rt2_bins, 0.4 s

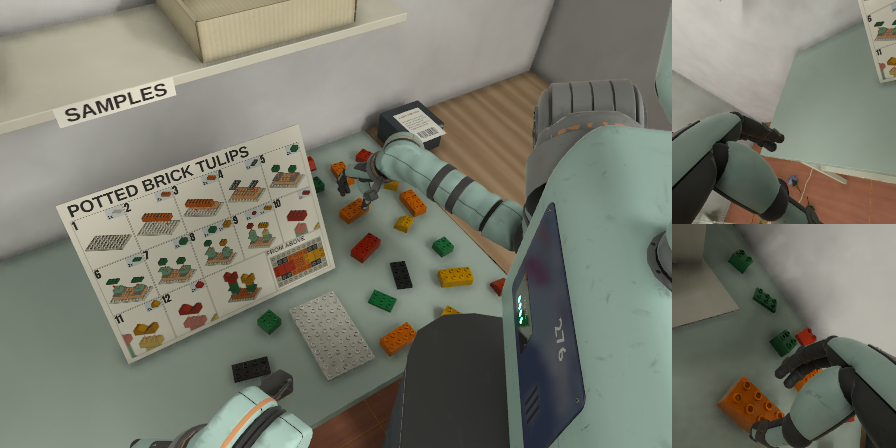R 278 -547 810, 0 0 -100, 79 -62 0, 45, tips 13 10 105, 20 68 105, 5 68 105. L 386 122 1060, 0 0 -100, -100 0 0, 81, tips 13 10 103, 18 -89 104, 3 -90 105. Base. Camera 226 253 1630, 7 -66 -75, -99 -16 4

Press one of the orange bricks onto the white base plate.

0 126 128 119 128 128 128 112 128 128 128 128 128 128 128 128 128 128 128 128 128 128 128 0 128 128 128 128 128 128 128 128 128 128 128 128
